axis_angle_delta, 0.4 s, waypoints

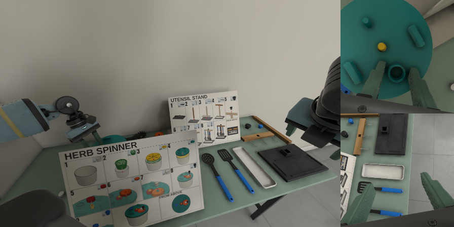R 514 -220 323, 44 -35 -83, -63 -78 -1, 74. L 407 474 122, -5 -35 -94, -99 12 0, 38. Base. Head 21 34. Camera 198 32 545, 77 30 -56, 36 -93 0

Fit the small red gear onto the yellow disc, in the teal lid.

right position: 0.0 0.0 0.0
left position: 1.1 -1.5 3.7; rotation: -0.96 0.29 0.00 0.7; gripper: 4.6
base: 0.0 0.0 0.0
